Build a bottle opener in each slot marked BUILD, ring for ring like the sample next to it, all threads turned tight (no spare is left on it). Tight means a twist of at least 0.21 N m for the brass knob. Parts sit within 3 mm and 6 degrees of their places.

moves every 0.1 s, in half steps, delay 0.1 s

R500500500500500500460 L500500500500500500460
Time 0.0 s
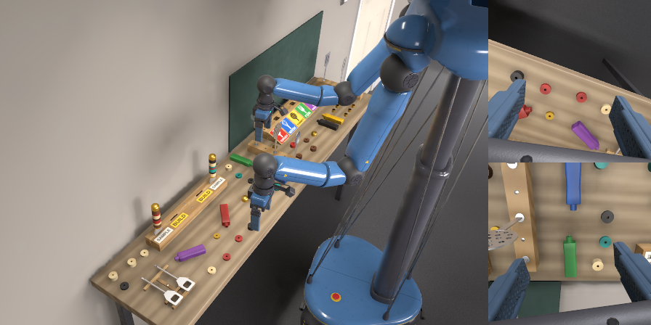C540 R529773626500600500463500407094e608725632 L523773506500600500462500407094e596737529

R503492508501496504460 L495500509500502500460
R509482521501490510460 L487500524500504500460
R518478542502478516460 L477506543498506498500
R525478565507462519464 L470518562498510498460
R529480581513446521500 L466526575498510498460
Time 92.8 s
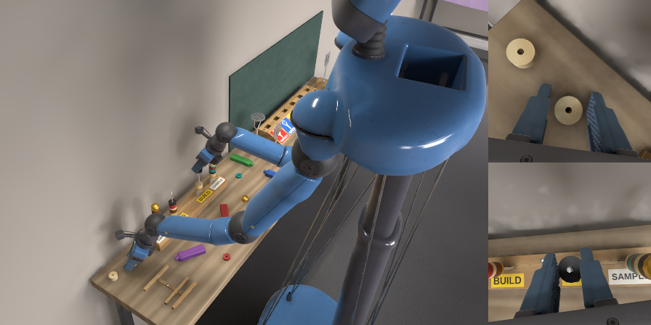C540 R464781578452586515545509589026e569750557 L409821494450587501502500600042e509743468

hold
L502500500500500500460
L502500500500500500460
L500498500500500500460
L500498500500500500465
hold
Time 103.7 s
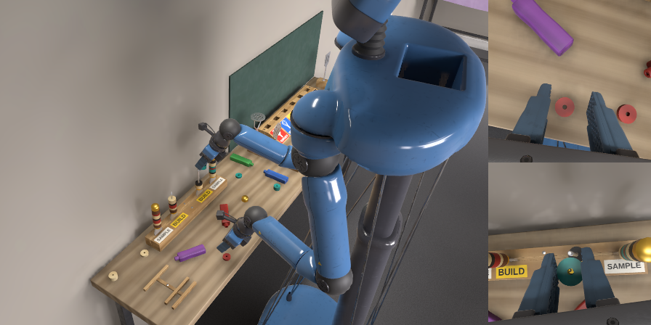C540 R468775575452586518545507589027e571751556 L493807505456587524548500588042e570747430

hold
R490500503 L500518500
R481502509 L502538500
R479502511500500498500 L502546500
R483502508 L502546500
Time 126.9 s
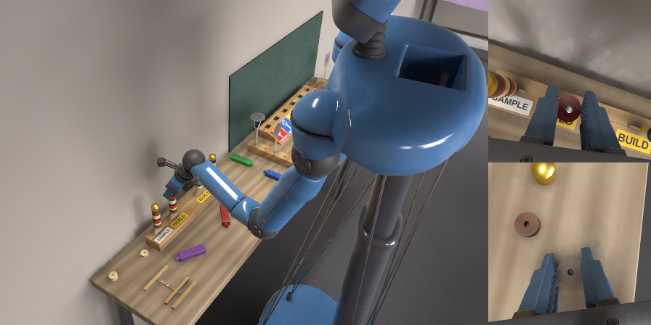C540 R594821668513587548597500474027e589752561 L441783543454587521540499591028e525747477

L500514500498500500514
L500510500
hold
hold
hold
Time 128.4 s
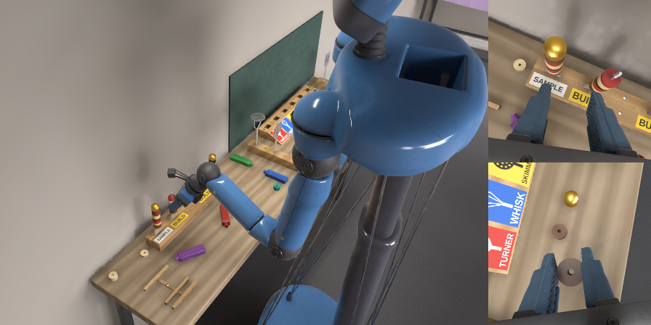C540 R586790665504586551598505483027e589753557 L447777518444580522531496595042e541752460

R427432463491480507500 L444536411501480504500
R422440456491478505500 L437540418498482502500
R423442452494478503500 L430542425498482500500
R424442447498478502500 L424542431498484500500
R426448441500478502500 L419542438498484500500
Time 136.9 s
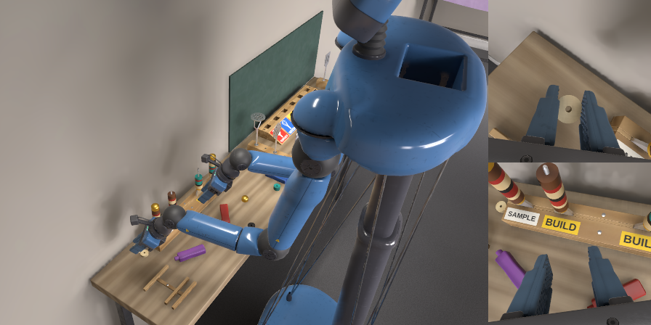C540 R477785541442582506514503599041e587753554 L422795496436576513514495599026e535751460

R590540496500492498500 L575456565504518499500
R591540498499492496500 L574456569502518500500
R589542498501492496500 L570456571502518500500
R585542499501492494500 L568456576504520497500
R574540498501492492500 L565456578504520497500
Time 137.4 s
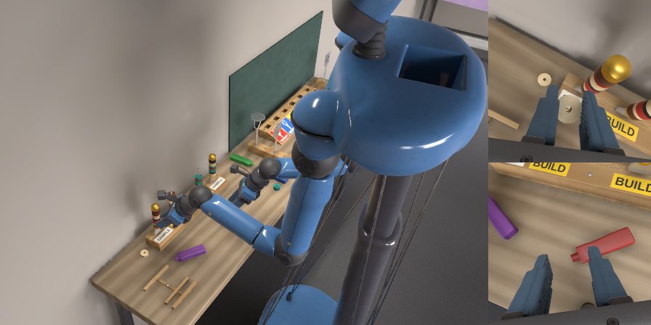C540 R502796540445583502507502600041e611750561 L442782514439575525530493595026e544752457

R562538498503492492500 L561456581502520498500
R550534499503494494500 L560460585502522498500
R538530499501496494500 L556462589501522496500
R524526499 L551466594501522494500
R512520500500498498500 L547472597499520494500
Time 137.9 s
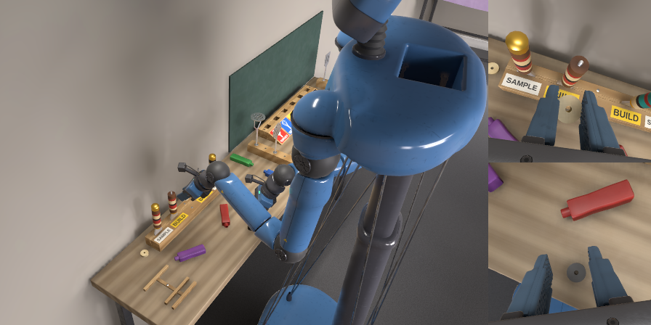C540 R514804539449586501502500600041e619747565 L457772535446576536546491588026e543752460

R506512501 L541482595497518494500
R502504500 L532490593495518493500
L523496586495514493500
L518500576493512493500
L513506565493510493500
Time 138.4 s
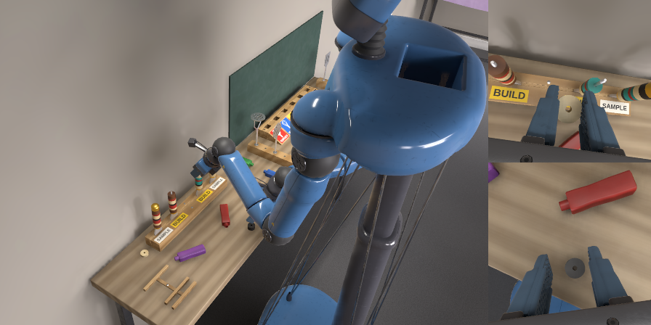C540 R515807540450587500501500600041e620747565 L466769560457581540559491581026e535750473

L509510555493506493500
L504512544493504493500
L500514534493504495500
L499516522
L495514511
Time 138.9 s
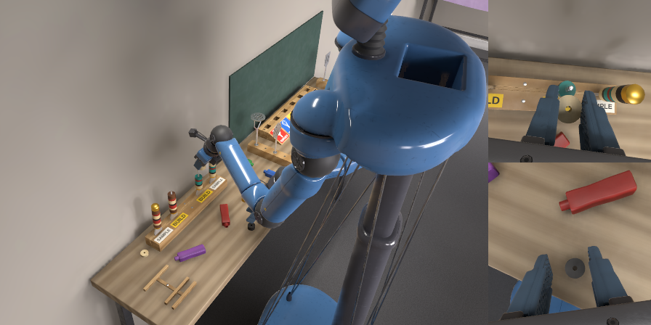C540 R515807540450587500501500600041e620747565 L467772573464586537563493578026e529745486

L497508504500500500500
L498502500
hold
hold
R500518502 L493502507
R500538502 L486504514
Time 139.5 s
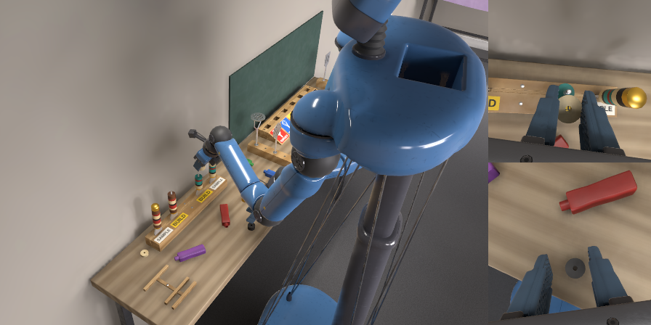C540 R515807539450587500501500600041e620747565 L467774574464586536563493578026e529744487

R500548502 L484504514500500498500
R498548500 L487506510
R498542500 L491506507
R500532500 L496508503
R502518500 L500510500
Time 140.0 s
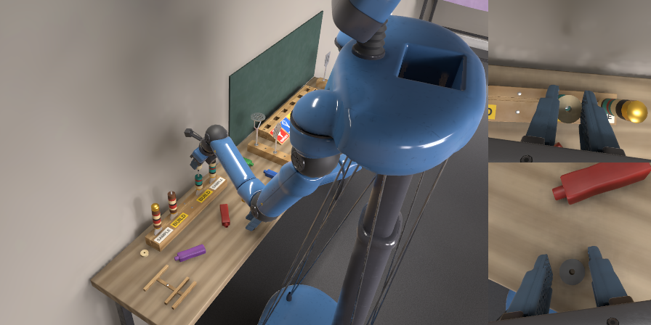C540 R515819540450587500501500600041e618747564 L463776577465586536562493578026e526742490

L502514500
L500516498
L497518496
L498516498
L500514498
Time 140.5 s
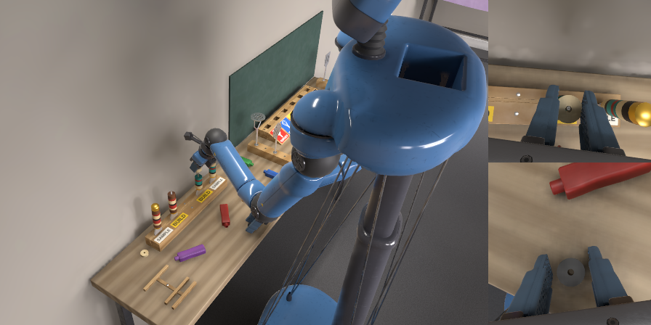C540 R515821540450587500501500600041e617748564 L463780577465586536562493578026e526742490

L502508500
hold
L500500500
R500500500500500500460
R500500500500500500460
R500498500500500500460
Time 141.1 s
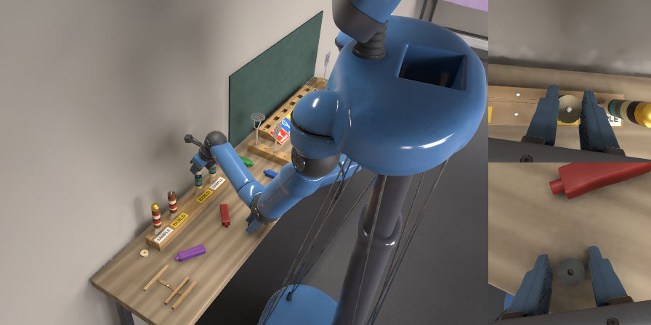C540 R515821540450587500501500600041e617748564 L463782577465586536562493578026e526743489

hold
hold
R500500500500500500470
hold
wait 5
L502504502495500505500
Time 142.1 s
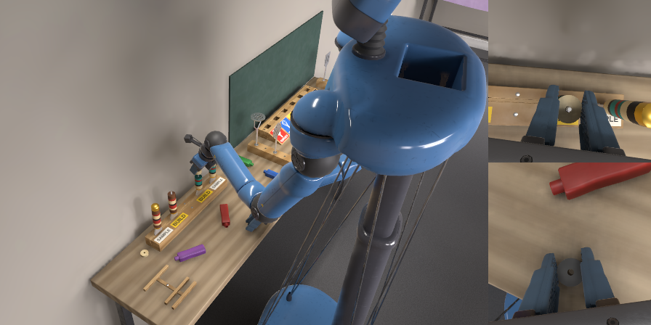C540 R515821540450587500501500600027e617748564 L463782577465586536562493578026e526743489

L502510502491500507500
L503516504493500505500
L500520502496500503500
L500520500498500502500
L500516500498500500516
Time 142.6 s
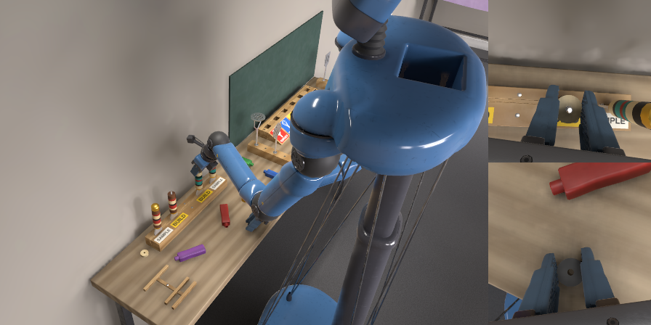C540 R515821540450587500501500600027e617748564 L463785578461587532563500578026e527742491

L500510500
hold
hold
hold
hold
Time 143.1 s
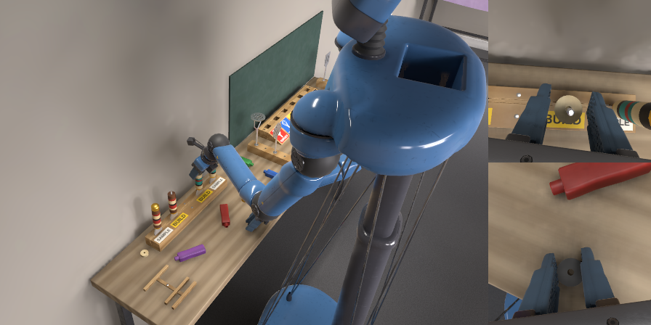C540 R515821540450587500501500600027e617748564 L463788578461587531563500578042e527742491

L502496498
L511486489
L521478477504496499500
L527480462513478492500
L525488448524456483500
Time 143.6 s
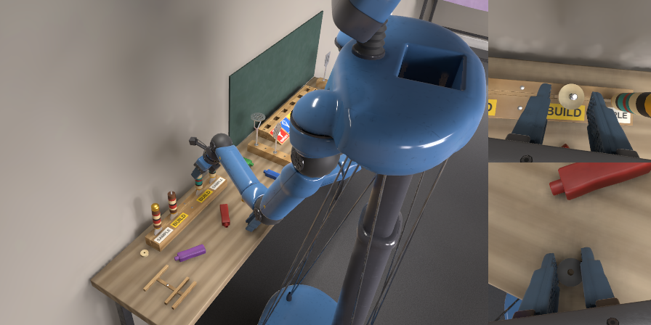C540 R515821540450587500501500600027e617748564 L466784574461586532560498580042e529744488

L515500448531438476500
L506510455536426469500
L501516464538420467500
R500500500 L498520470536418465500
L496520472533418463500
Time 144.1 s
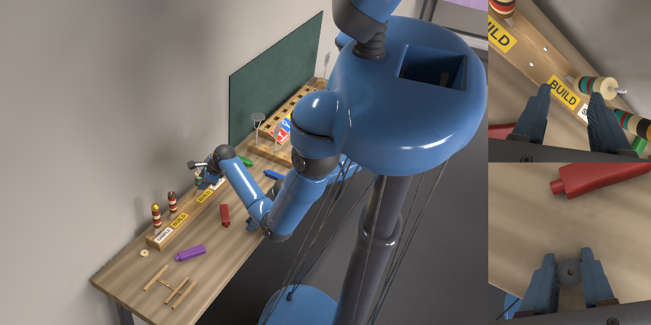C540 R515821540450587500501500600027e617748564 L469786562462586534494461592042e534749476

R500498500 L497520474533418463500
R498482502 L497520474534418465500
R493460505500502500500 L497520474534416465500
R478440517498508502500 L497520474533416463500
R463430527499514506500 L497520474532418464500
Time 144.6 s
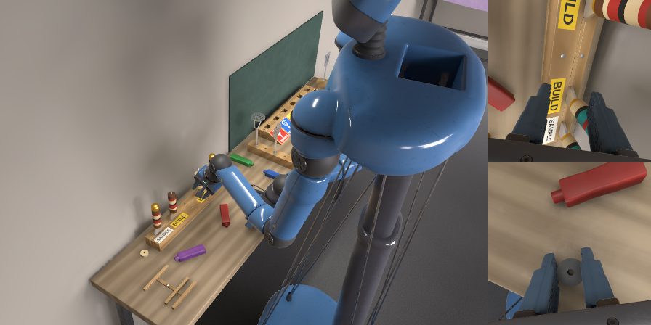C540 R513813542449586501504501600027e618747563 L468792554466588534417455533042e536750471

R450426537499518506500 L494522473530416464500
R441426544497522506500 L495524474528416466500
R436430549497524504500 L494522473526422468500
R434434549498522502500 L494522473522430471500
R432436549498522500500 L495520476517442476500
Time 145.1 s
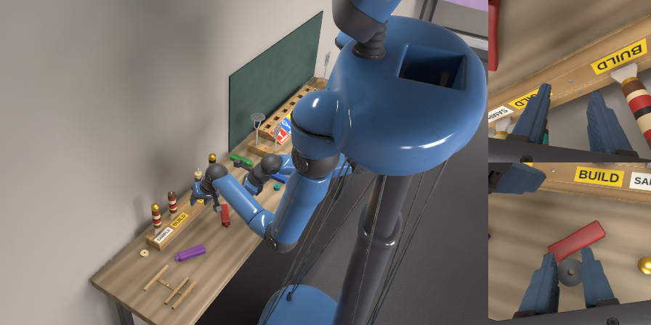C540 R497793554446584509523504597027e608751556 L467799546469590532412485456042e537751467

R434438549498520498500 L495518480514454480500
R436444547498518498500 L498514484510468487500
R439450544498516498500 L499508490507478491500
R447456541498514498500 L499504496
R452462537498510498500 L500500498
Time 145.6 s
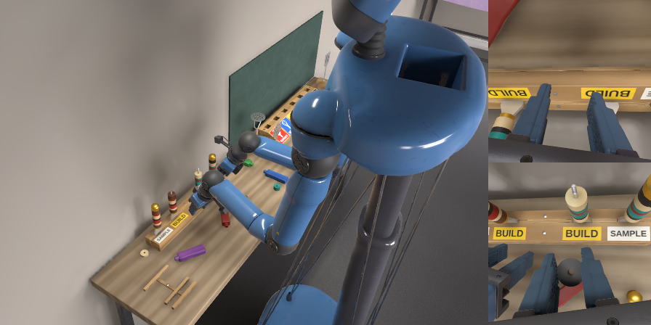C540 R480778566450585515539507592027e585753555 L466802543471591531427500432042e538751466

R456470532500508498500 L500498500500500500500
R461476527500508498500
R467486523
R472494518500504500500
R481502513
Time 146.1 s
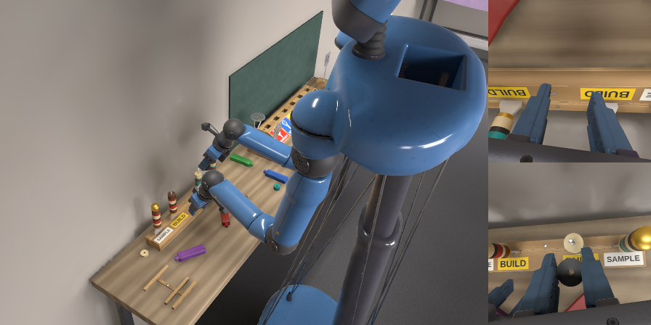C540 R470773573452586517544507589027e573751556 L466802543471591531427500432042e538751466

R489508508
hold
hold
hold
hold
R489502506
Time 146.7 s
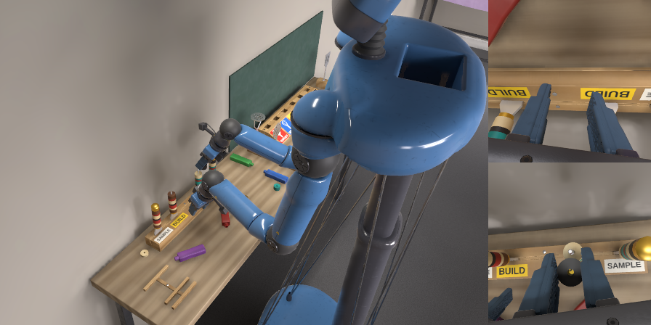C540 R468774575452586518545507589027e571751556 L466802543471591531427500432042e538751466

R479504511
R477504511
R481504511500500498500
R489506506
R496506503
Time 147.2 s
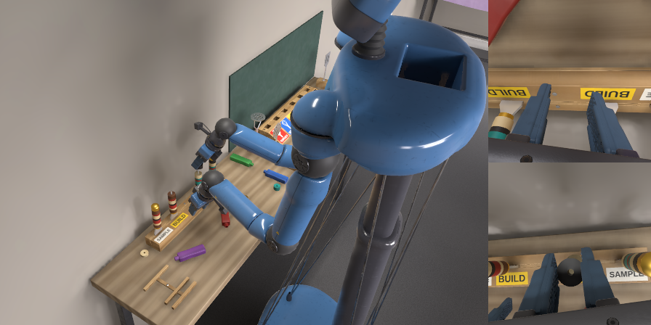C540 R463775577453586518545506589027e566750557 L466802543471591531427500432042e538751466

R500510500
R502514500
R502516502
R503516504
R500516502
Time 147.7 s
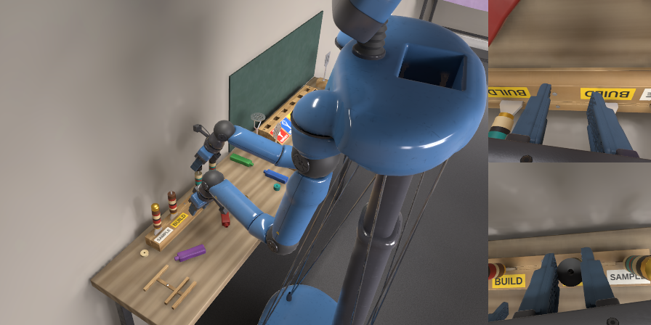C540 R463779578453586518545506589027e567750557 L466802543471591531427500432042e538751466

R500516500
hold
hold
hold
hold
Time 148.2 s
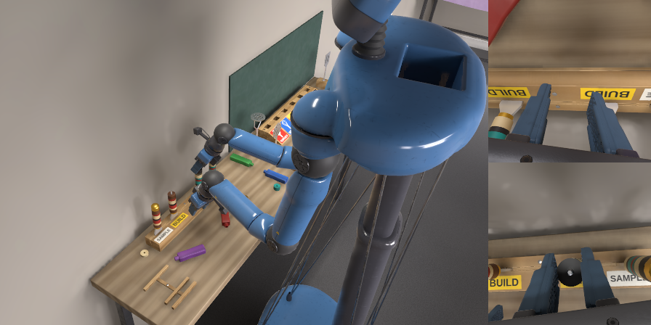C540 R463782578453586518545506589027e568750557 L466802543471591531427500432042e538751466

R500502500504500497500
R500506498508500497500
R497508496508500497500
R498508498505500495514
R500504498
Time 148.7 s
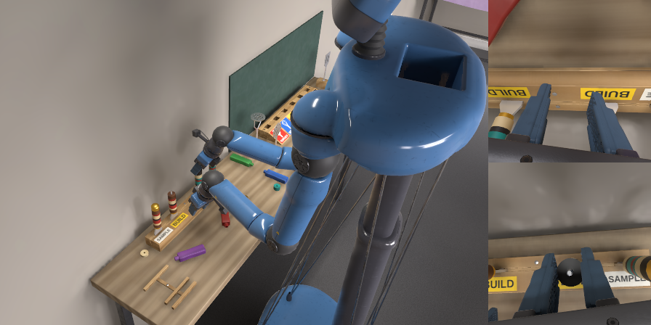C540 R463783577455587522545501589027e567750557 L466802543471591531427500432042e538751466

hold
hold
hold
hold
hold
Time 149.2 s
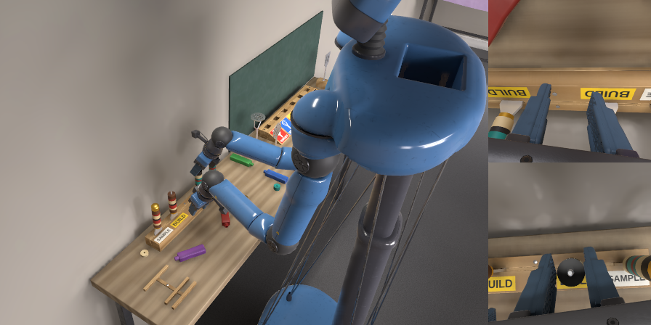C540 R463784577456587522545500589040e566750557 L466802543471591531427500432042e538751466

hold
R502496500 L502500502498502500500
R516486496 L515498510496510503500
R534472496500504502500 L531496522495524505500
R556462509495516511500 L547498536487546508500
R572458525486530518500 L558500545481564511500
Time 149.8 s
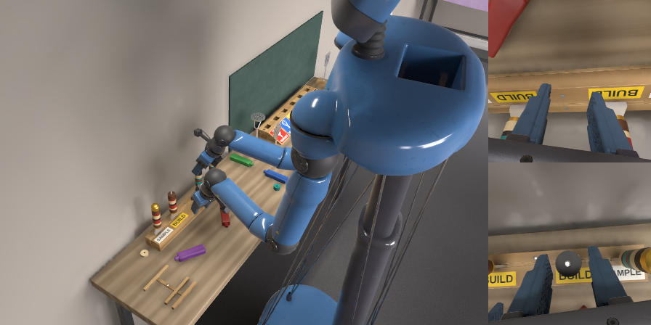C540 R466780577455587523546500589041e569750556 L469802545472591531421497439042e538751466

R582462544477548525500 L565502548478576513500
R584466557472564532500 L565504550476582513500
R583472566466576535500 L561504548475586511500
R580478570462582535500 L556504545475586511500
R576484571460586534500 L556506543477586511500
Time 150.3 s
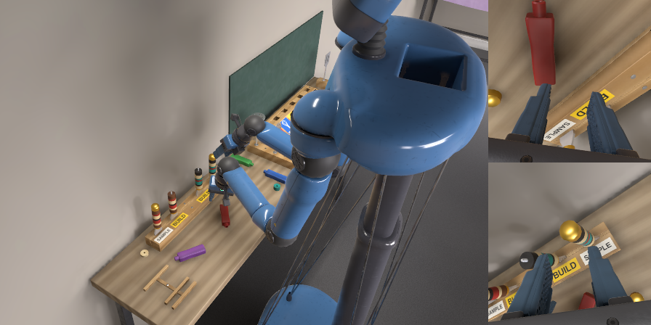C540 R491770591446579530581538545041e595752552 L488802559484595526404479517042e537749476

R572486571458586532500 L556506543477584509500
R570486570456586534500 L556506543478580505500
R570488570456586534500 L556508543478576503500
R567490568458586532500 L552510540480564499500
R565490566458586532500 L545512536479552497500
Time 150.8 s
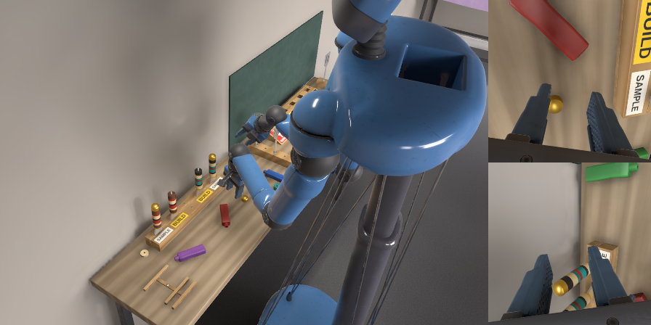C540 R509766608450577540569563465041e601751547 L502804570493599515441484579042e535745487

R563492564460586532500 L536514530481538496500
R563490562462586533500 L527514523485524496500
R562492560464586535500 L518514512492514497500
R562494558465586537500 L509514505496508499500
R560496557467588539500 L502508502
